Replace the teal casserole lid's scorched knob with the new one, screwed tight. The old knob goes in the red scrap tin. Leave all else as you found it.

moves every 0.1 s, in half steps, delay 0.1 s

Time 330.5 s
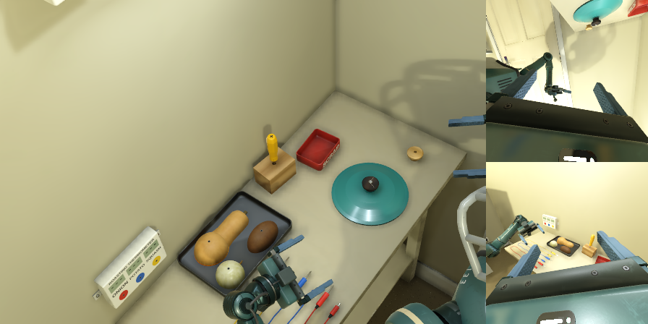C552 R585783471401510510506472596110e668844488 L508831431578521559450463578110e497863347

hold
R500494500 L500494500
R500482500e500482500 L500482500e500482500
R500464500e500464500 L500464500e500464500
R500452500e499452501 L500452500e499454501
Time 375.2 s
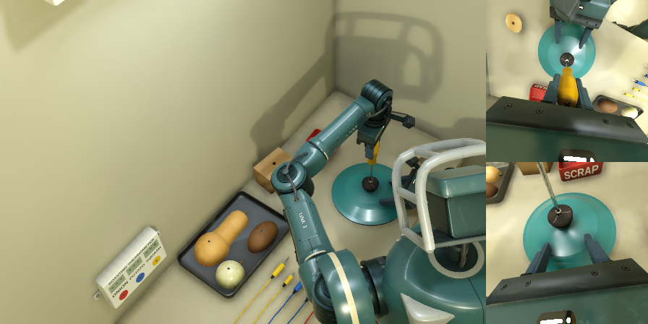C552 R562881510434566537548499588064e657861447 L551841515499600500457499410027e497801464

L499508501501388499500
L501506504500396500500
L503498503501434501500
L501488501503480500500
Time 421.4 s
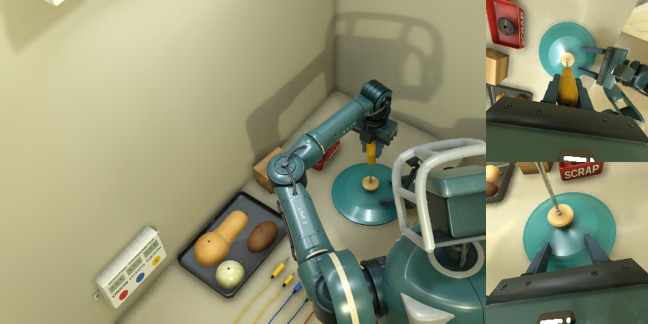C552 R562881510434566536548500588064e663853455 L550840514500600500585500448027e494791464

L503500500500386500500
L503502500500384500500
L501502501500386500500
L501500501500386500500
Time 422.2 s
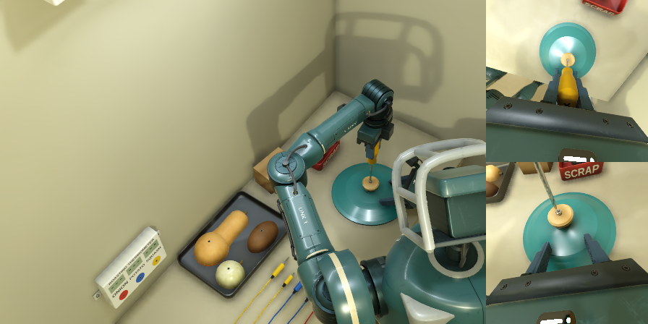C552 R562881510434566536548500588064e663853455 L551839514500600500545500589027e495790464

L501500501500384500500
L501500504500384500500
L501502504500386500500
L500500503500386500500
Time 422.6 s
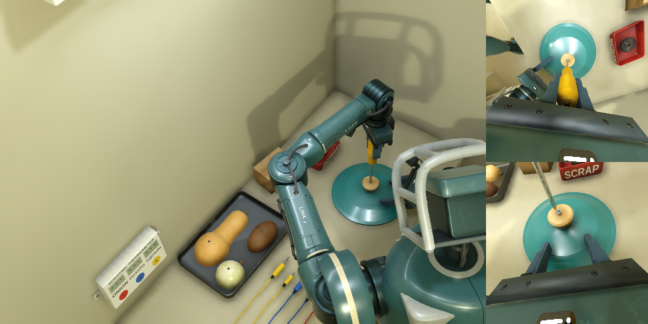C552 R562881510434566536548500588064e663853455 L551839514500600500464500593027e495790464

L498500504500384500500
L497500503500384500500
L499500501500384500500e499490499
L497500503500384500500
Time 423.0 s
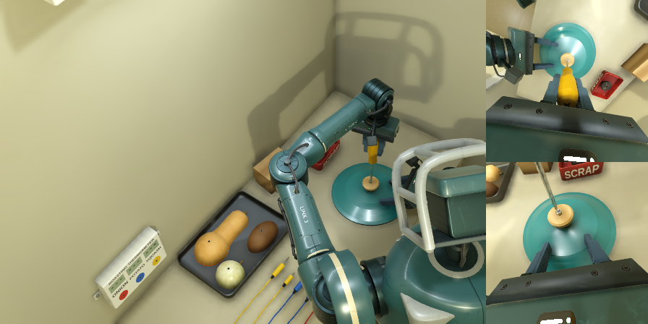C552 R562881510434566536548500588064e663853455 L551839514500600500407500535027e495789464

L497500503500384500500
L499502501500386500500
L497502500500390500500
L500500503499414501500
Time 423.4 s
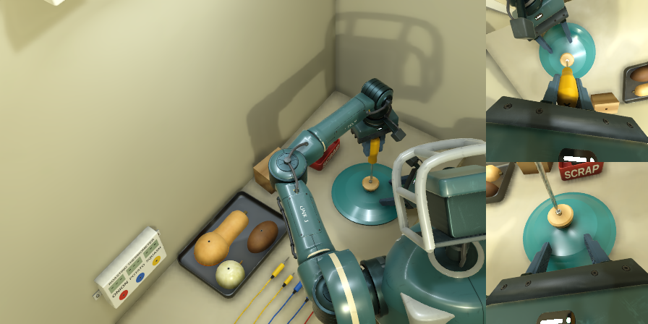C552 R562881510434566536548500588064e663853455 L551839515500600500411500455027e495788464

L501502501499444501500
L500512500500472500500
L497520500501498499500
L497516503499542499500
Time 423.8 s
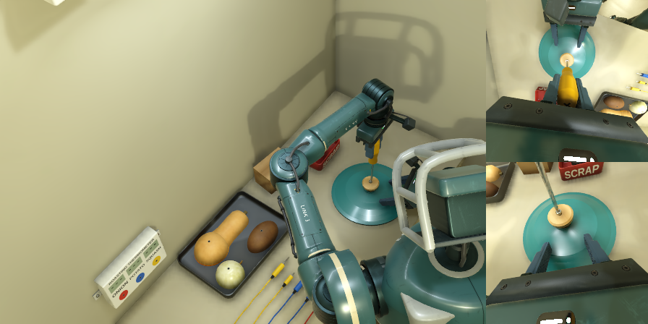C552 R562881510434566536548500588064e663853455 L551840514500600500440500420027e495788464

L501514501500584500500
L501514501500606500500
L501514501500612500500
L501514501500612500500
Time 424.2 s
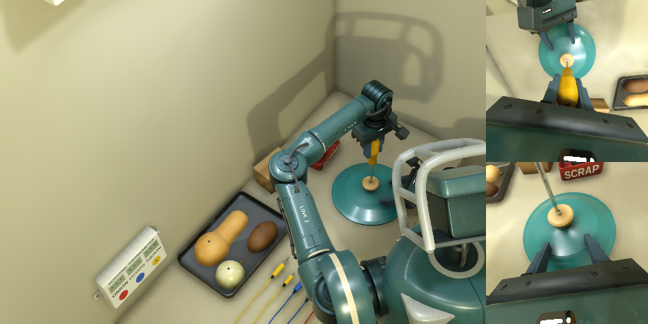C552 R562881510434566536548500588064e663853455 L551841514500600500410500457027e495788464

L503514500500612500500
L501514501499612499500
L501514501499612499500
L500514500499612499500
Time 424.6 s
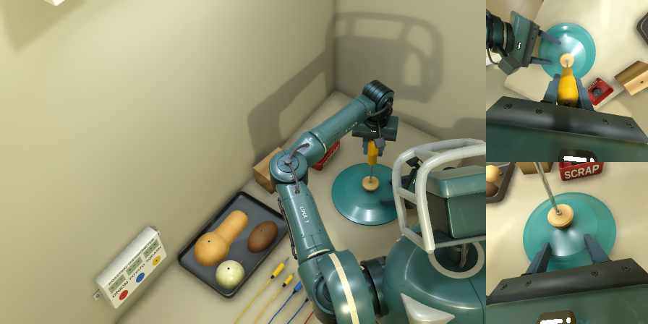C552 R562881510434566536548500588064e663853455 L551841514499600500406499534027e496789464

L499514499500612497500
L501514499499612499500
L500514500499612499500
L500514500499612499500
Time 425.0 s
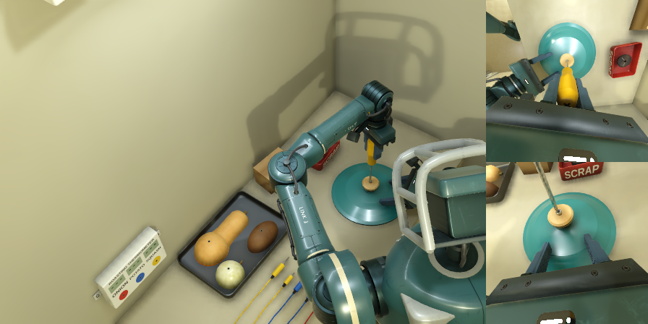C552 R562881510434566536548500588064e663853455 L551841514500600501458499591027e495790464

L499514499499612499500
L499514499499612499500
L499514499499612499500
L500514500497612500500
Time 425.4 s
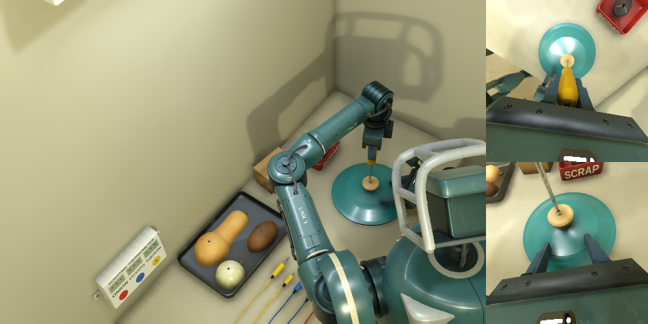C552 R562881510434566536548500588064e663853455 L551841514500600501536499593027e494790464

L499514501497612500500
L499514501497612500500
L496514498499612499500
L497514497500612500500
